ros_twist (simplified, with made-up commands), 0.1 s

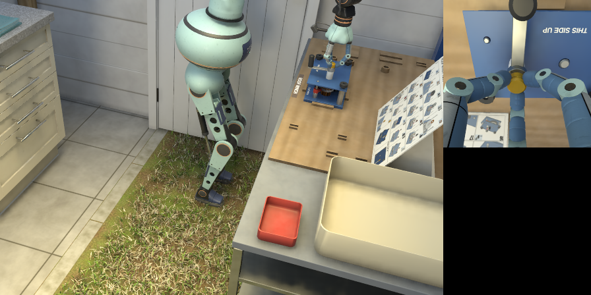R 462 -282 994, -1 0 -100, 50 87 0, 15, tips 0 -16 146, 13 8 146, -13 8 146. Base. Camera 465 -1941 1755, -18 79 -59, 96 28 8

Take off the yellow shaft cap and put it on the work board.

twist: {linear: {x: 0.000, y: 0.000, z: 0.020}, angular: {x: 0.00, y: 0.00, z: 0.00}}
gripper: {position: 0.000}
thumb: {thumb_x: 0.000, thumb_y: 0.000, thumb_z: 0.000}
index: {index_x: 0.000, index_y: 0.000, index_z: 0.000}
middle: {middle_x: 0.000, middle_y: 0.000, middle_z: 0.000}
cmd_vel: {linear: {x: 0.000, y: 0.000}, angular: {z: 0.00}}
